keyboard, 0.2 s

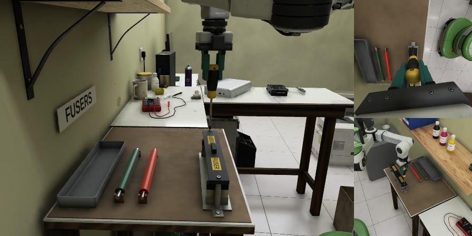R 103 145 855, -1 100 -1, 98 1 18, 31. Base. Camera 398, 0 31 95, 100 0 0

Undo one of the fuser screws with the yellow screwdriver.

> r4 e12 x9
